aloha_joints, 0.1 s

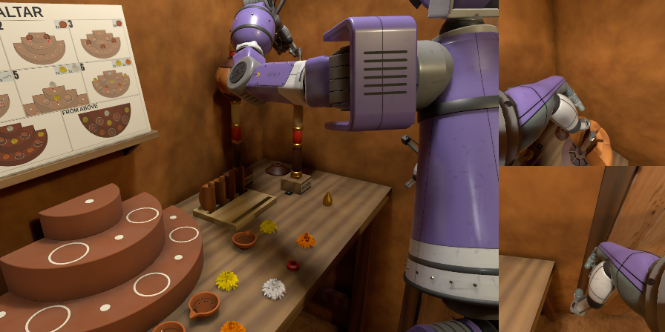R joints 63 50 -80 125 4 -94 140, 435 -183 69, 34 22 -91, 54 -84 0, 30, tips 16 16 107, 16 78 108, 6 43 74, -10 40 66. L joints 101 30 -29 71 68 -86 44, 655 156 460, -3 -66 -75, -99 -6 9, 10, tips 15 -29 124, 15 -65 126, 6 -43 71, -10 -40 64. Torso joints 441. Base. Camera -549 451 562, 92 -11 -37, -12 -99 -2
[1.764, 0.531, -0.508, 1.243, 1.193, -1.504, 0.763, 0.10, 0.015, -0.029, 0.124, 0.015, -0.065, 0.126, 0.006, -0.043, 0.071, -0.010, -0.040, 0.064, 1.098, 0.873, -1.391, 2.176, 0.073, -1.641, 2.447, 0.31, 0.016, 0.016, 0.107, 0.016, 0.078, 0.108, 0.006, 0.043, 0.074, -0.010, 0.040, 0.066, 0.441, 0.000, 0.000, 0.000]

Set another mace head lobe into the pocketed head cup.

[1.766, 0.518, -0.514, 1.214, 1.184, -1.486, 0.746, 0.10, 0.015, -0.029, 0.124, 0.015, -0.063, 0.126, 0.006, -0.043, 0.074, -0.010, -0.040, 0.066, 1.098, 0.873, -1.391, 2.177, 0.072, -1.642, 2.447, 0.32, 0.016, 0.016, 0.107, 0.016, 0.078, 0.108, 0.006, 0.043, 0.074, -0.010, 0.040, 0.066, 0.441, 0.000, 0.000, 0.000]
